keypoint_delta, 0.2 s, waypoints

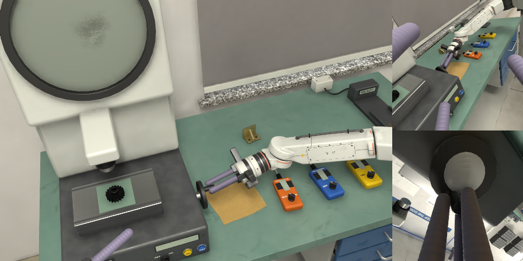R -21 931 792, -91 21 -36, 19 98 7, 17. L -150 669 394, 61 12 79, 79 6 -61, 116. Camera 1048, -5 66 75, 100 7 0

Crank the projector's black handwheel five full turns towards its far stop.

R492509527500505500498493499 L499500500
